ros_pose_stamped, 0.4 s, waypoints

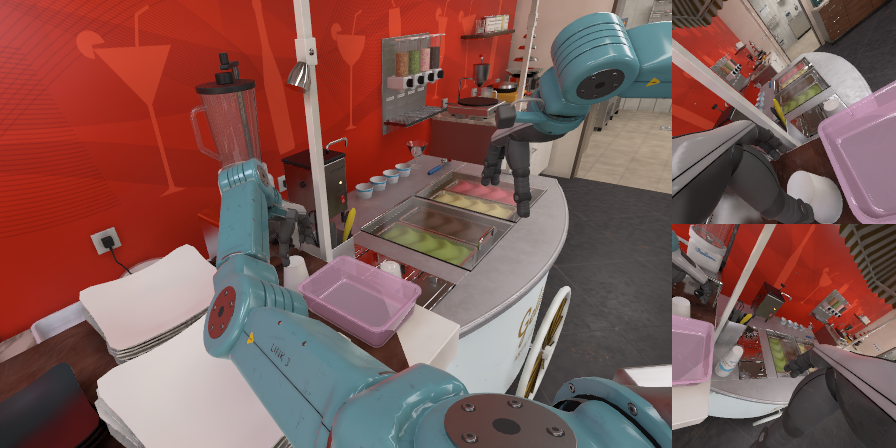R 462 45 273, 0 0 -100, 100 0 0, 96, tips 15 -12 123, 21 106 124, 4 106 125. L 626 398 100, 0 0 -100, -91 42 0, 75, tips 15 -2 125, 21 -92 125, 4 -92 125. Camera -50 311 521, 88 0 -48, -4 -100 -7
right_pose: {position: {x: 0.4619, y: 0.0446, z: 0.2735}, orientation: {x: -0.707, y: -0.707, z: 0.000, w: 0.000}}
right_gripper: {position: 0.0960}
right_thumb: {thumb_x: 0.0150, thumb_y: -0.0120, thumb_z: 0.1231}
right_index: {index_x: 0.0212, index_y: 0.1056, index_z: 0.1243}
right_middle: {middle_x: 0.0040, middle_y: 0.1063, middle_z: 0.1253}
left_pose: {position: {x: 0.6255, y: 0.3983, z: 0.1004}, orientation: {x: 0.537, y: -0.844, z: 0.001, w: 0.000}}
left_gripper: {position: 0.0748}
left_thumb: {thumb_x: 0.0152, thumb_y: -0.0020, thumb_z: 0.1246}
left_index: {index_x: 0.0211, index_y: -0.0917, index_z: 0.1251}
left_middle: {middle_x: 0.0042, middle_y: -0.0919, middle_z: 0.1253}

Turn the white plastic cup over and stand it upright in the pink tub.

right_pose: {position: {x: 0.4618, y: 0.0447, z: 0.2735}, orientation: {x: -0.707, y: -0.707, z: 0.000, w: 0.000}}
left_pose: {position: {x: 0.6192, y: 0.4043, z: 0.0735}, orientation: {x: 0.533, y: -0.846, z: 0.001, w: 0.001}}
left_gripper: {position: 0.0509}
left_thumb: {thumb_x: 0.0152, thumb_y: -0.0138, thumb_z: 0.1246}
left_index: {index_x: 0.0211, index_y: -0.0767, index_z: 0.1251}
left_middle: {middle_x: 0.0042, middle_y: -0.0786, middle_z: 0.1253}
